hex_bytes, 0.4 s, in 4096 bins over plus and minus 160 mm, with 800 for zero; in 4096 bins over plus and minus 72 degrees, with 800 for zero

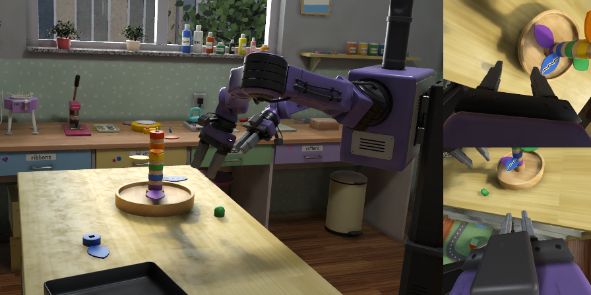R 87 402 1724, -62 58 -53, -65 0 76, 20. L -26 412 1480, -35 93 -8, -61 -16 77, 60. Camera 543, 1 23 97, 100 -6 0

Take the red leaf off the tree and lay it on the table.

800800800800800800C949389176C874E8BA9965B9
